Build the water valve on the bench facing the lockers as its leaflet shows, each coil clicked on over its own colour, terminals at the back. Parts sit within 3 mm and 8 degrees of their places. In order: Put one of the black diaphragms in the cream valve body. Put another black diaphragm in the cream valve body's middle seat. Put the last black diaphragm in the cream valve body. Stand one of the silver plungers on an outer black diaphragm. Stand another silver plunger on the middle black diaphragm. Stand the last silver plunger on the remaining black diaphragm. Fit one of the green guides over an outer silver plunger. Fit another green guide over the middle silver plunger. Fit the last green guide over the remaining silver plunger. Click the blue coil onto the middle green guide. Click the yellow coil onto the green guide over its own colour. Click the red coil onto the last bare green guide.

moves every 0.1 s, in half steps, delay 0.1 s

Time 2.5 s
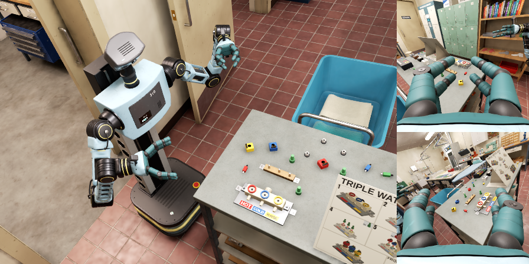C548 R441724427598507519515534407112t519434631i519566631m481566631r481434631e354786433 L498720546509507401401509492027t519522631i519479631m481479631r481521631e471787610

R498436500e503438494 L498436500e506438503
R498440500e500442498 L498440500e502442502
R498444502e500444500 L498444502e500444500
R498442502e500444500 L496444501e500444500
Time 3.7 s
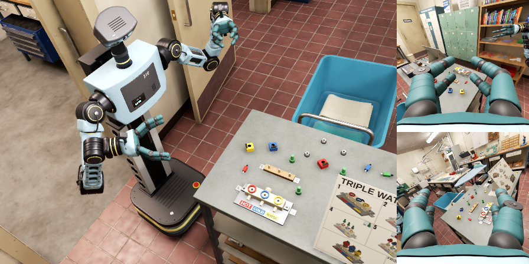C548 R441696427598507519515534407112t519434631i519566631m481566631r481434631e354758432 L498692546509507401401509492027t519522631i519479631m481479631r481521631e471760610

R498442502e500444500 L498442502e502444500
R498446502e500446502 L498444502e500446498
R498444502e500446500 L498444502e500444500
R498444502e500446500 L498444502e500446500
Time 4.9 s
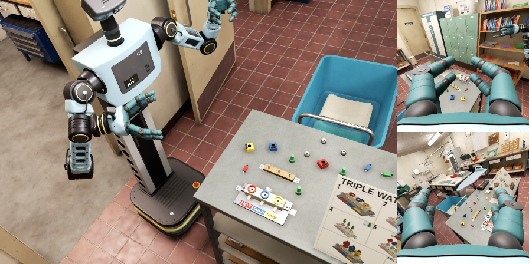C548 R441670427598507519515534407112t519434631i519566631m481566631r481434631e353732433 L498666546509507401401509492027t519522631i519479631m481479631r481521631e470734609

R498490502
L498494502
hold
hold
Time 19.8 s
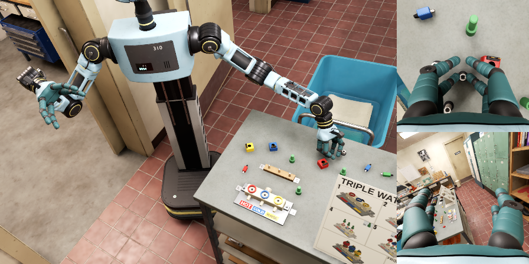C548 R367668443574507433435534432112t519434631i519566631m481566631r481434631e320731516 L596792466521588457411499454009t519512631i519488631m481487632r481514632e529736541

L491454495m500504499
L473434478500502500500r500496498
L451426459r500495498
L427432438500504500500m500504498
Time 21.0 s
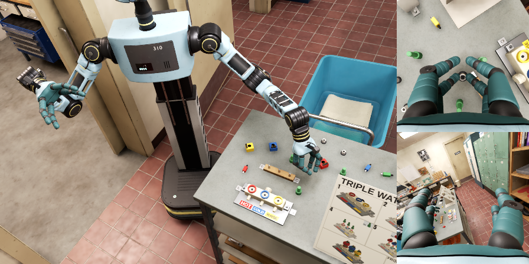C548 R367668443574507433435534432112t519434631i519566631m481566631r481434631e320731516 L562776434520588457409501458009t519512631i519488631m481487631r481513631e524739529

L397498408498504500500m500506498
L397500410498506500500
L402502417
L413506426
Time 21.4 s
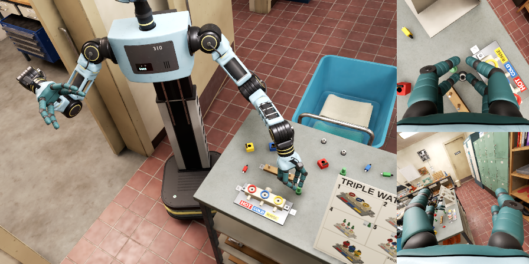C548 R367668442574507433435534432112t519434631i519566631m481566631r481434631e320731516 L545776419520588457408501460009t519512631i519488631m481487631r481513631e518739518

L429510440
L451516459500502502500
L471516478
L487512490498502500500m500507498
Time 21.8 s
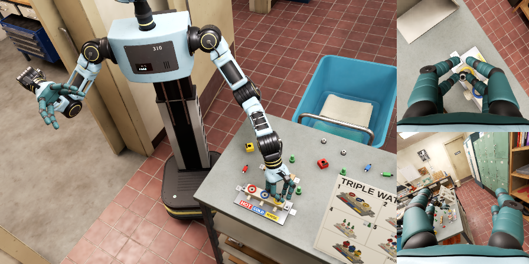C548 R367668442574507433435534432112t519434631i519566631m481566631r481434631e320731516 L536778411519588457408501461009t519512631i519488631m481487631r481513631e513739511

Lr500493498
hold
Lr500493497
Lm500507497
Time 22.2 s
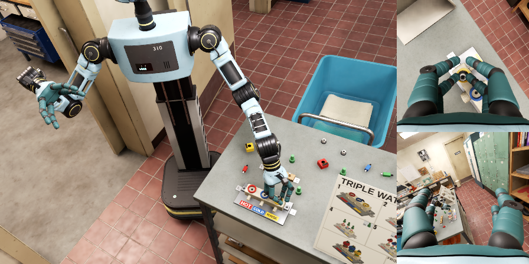C548 R367668443574507433435534432112t519434631i519566631m481566631r481434631e320731516 L535779411519588456408501462009t519512631i519488631m481487631r481513631e513739511

hold
L498500502
L498502502
L498508502
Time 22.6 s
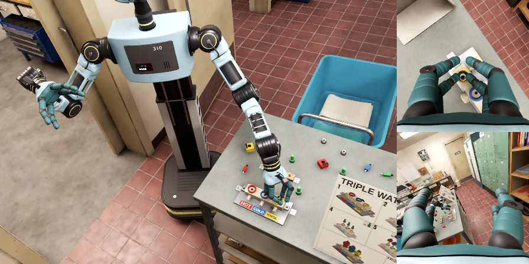C548 R367668443574507433435534432112t519434631i519566631m481566631r481434631e320731516 L535779411519588456408500462009t519512631i519488631m481487631r481513631e512739511

L498512502r500492497
L498514502
L500510502t500504500i500496500m500503498r500496498
L500506502t500508500i500492500m500498498r500501498
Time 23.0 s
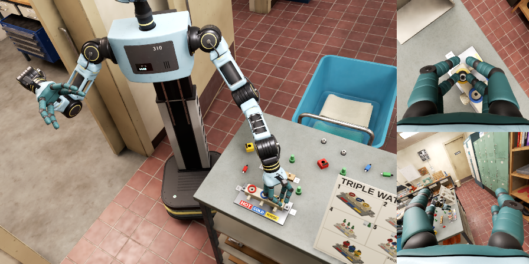C548 R367668443574507433435534432112t519434631i519566631m481566631r481434631e320731516 L535781410519588456408500462010t519513631i519487631m481487631r481513631e512740511

Lt500507500i500493500m500497498r500503498
L500502502m500497499r500504499
Lm500496500r500504500
Lm500496501r500504501
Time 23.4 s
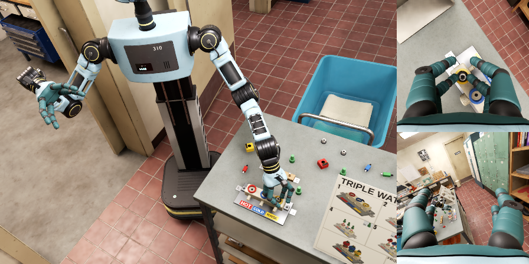C548 R367668443574507433435534432112t519434631i519566631m481566631r481434631e320731516 L535782410519588456408500462024t519520631i519480631m481484630r481516630e512740511

Lr500503501
Lm500498501
Lr500502501
L501492504t500502500i500498500m500497501r500503501
L507478507
L522466517500498500500e521492509
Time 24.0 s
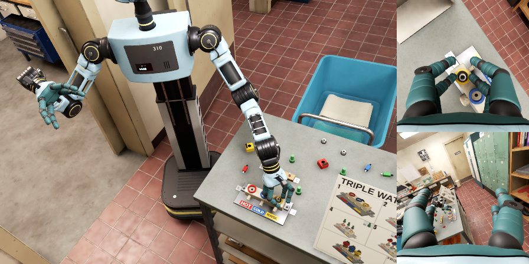C548 R367668443574507433435534432112t519434631i519566631m481566631r481434631e320731516 L535782410519588456408500462026t519521631i519479631m481480631r481520631e512740511

L547464538500494500500
L575470558500490500500
L595478573500488502500
L607486580500488500500
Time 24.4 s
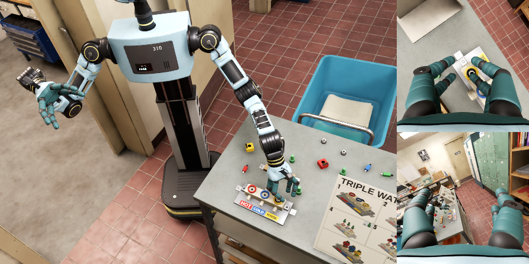C548 R367668442574507433435534432112t519434631i519566631m481566631r481434631e320731516 L543776416520588456409500459028t519522631i519478631m481478631r481521631e518739517

L608492583500488500500
L610496585502486500500
L610498585502486500500
L610498585500486500500
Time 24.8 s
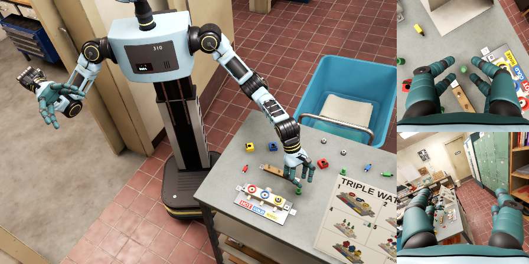C548 R367668443574507433435534432112t519434631i519566631m481566631r481434631e320731516 L561776430522588458412500452028t519522631i519478631m481478631r481521631e524738526

L610498585500486498500
L610498585500486498500e531482542
L610498585500486498500
L612498585500486498500
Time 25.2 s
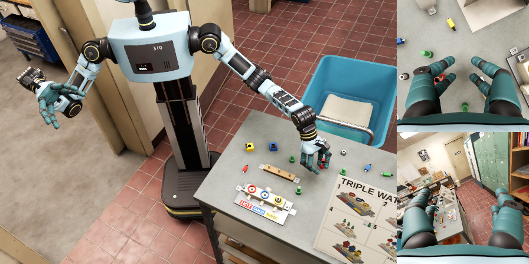C548 R367668443574507433435534432112t519434631i519566631m481566631r481434631e320731516 L579776443526588460416500446028t519522631i519478631m481478631r481521631e528736533

L610502587500486500500
L610506585500486500500
L606512584502486500500
L601520578502488498500
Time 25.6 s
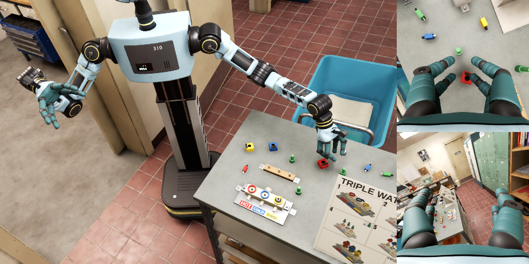C548 R367668443574507433435534432112t519434631i519566631m481566631r481434631e320731516 L597777457528588461420499440028t519522631i519478631m481478631r481521631e532732536

L584532567500490498500
L564538553500490498500
L538538533
L518530518
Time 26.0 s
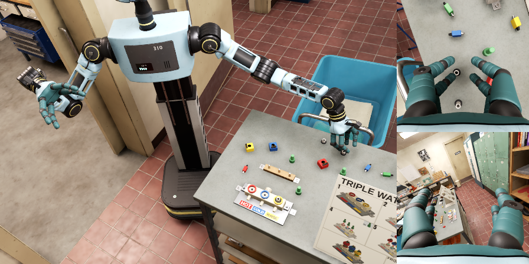C548 R367668443574507433435534432112t519434631i519566631m481566631r481434631e320731516 L611782467530588463424499435028t519522631i519478631m481478631r481521631e535729535

L505520509
hold
hold
hold
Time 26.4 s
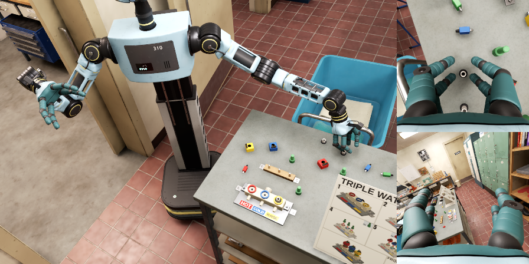C548 R367668442574507433435534432112t519434631i519566631m481566631r481434631e320731516 L612785468531588464424500435028t519522631i519478631m481478631r481521631e534730534

hold
hold
hold
L498496500
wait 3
L498508500500498500500
L498520498
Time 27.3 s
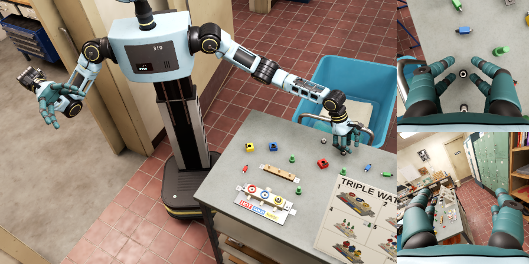C548 R367668443574507433435534432112t519434631i519566631m481566631r481434631e320731516 L612785468531588464424500435028t519522631i519478631m481478631r481521631e534730534

L498532498
L498536500t500495500i500505500m500506500r500495500
L498530502
L498522504t500495500i500505500r500495500
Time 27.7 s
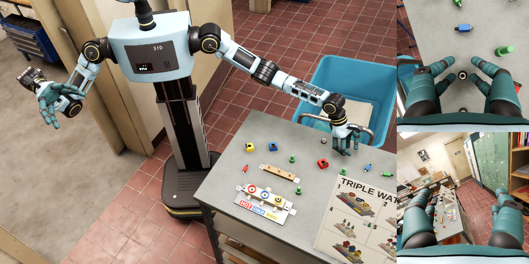C548 R367668442574507433435534432112t519434631i519566631m481566631r481434631e320731516 L612790467531588464425500434023t519520631i519480631m481481631r481520631e534730532

Lt500495500i500505500m500506500r500495500
L498504502t500495500i500505500r500495500
Lt500497499i500506498m500506498r500494498
Lt500494498i500510496m500510496r500490496
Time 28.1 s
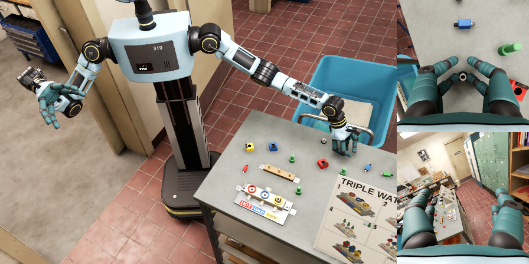C548 R367668443574507433435534432112t519434631i519566631m481566631r481434631e320731516 L612793467531588464425500434011t519514631i519486631m481486631r481514631e534730531

Lt500493497i500512495m500513494r500487494
Li500509496r500488495
Li500505498
Lt500501501i500498501m500507498r500493498
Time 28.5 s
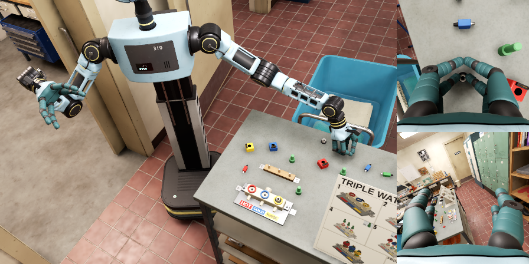C548 R367668443574507433435534432112t519434631i519566631m481566631r481434631e320731516 L612793467531588464425500434000t519508629i519495627m481488630r481513630e534730531

L498486502t500504501i500495502m500503499r500497499
L496468501498502500500
L479446493498506500500t500503502i500494503m500500501r500499501
L452428478498512500500i500496502
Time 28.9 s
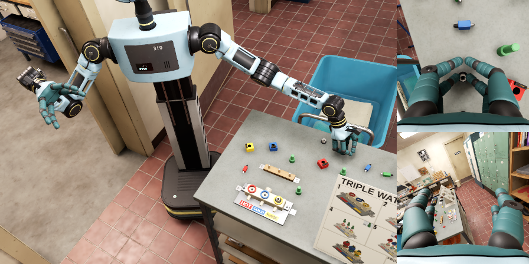C548 R367668442574507433435534432112t519434631i519566631m481566631r481434631e320731516 L612790467531588464425500434004t519512630i519491629m481487631r481513631e534730533

L425426460500518500500m500501500r500498500e489514537
L398438446500522500500
L381454436500522500500m500503499r500497499
L372470431500522500500
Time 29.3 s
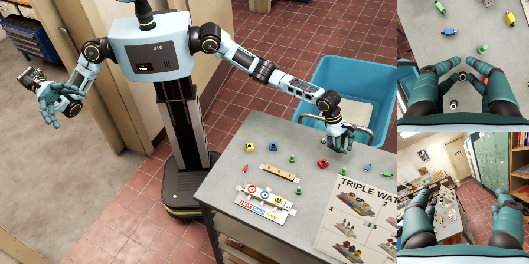C548 R367668443574507433435534432112t519434631i519566631m481566631r481434631e320731516 L600779461528588461419500442008t519513631i519488631m481486632r481514632e531733538

L370480429500524500500m500503499
L368488428500524502500r500497499
L368492428500524502500m500504499
L366496428500524502500r500496499e479516479
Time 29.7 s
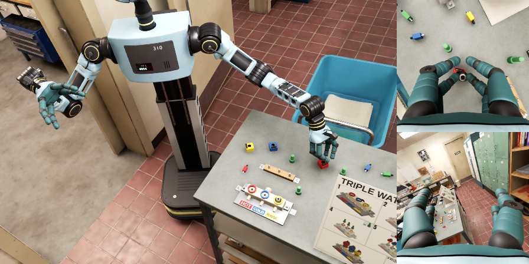C548 R367668442574507433435534432112t519434631i519566631m481566631r481434631e320731516 L580776449524588458412501452008t519513631i519488631m481486632r481513632e527737537

L366496428498524502500e479514475
L366498428498524502500m500504498e478514469
L366498428498524502500r500496498e475514460
L366500428500524502500e474514454
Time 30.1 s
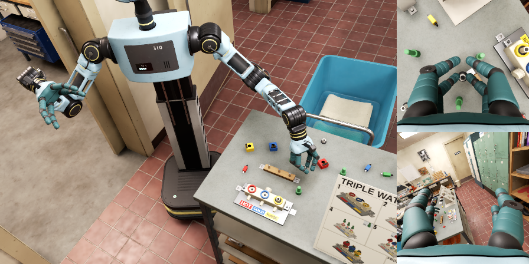C548 R367668443574507433435534432112t519434631i519566631m481566631r481434631e320731516 L558776437518588455407501464008t519513631i519488631m481487631r481513632e523740533

L368500428500524502500m500504498
L370500429498524500500r500495498
L378502434498522500500m500505498
L389506441498520500500m500505499
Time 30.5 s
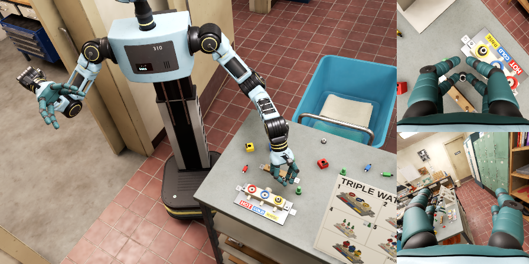C548 R367668442574507433435534432112t519434631i519566631m481566631r481434631e319731516 L537776425512588454403501476008t519513631i519488631m481487631r481513631e518742525

L413512454500516502500
L439518470500512502500
L468518484
hold
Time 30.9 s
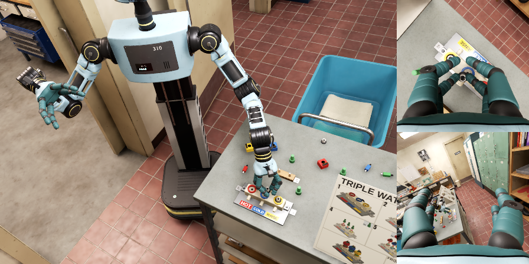C548 R367668442574507433435534432112t519434631i519566631m481566631r481434631e319731516 L523778418508588453401501484008t519513631i519488631m481487631r481513631e514743519

L494506499m500506498
Lr500494498
hold
L500498502
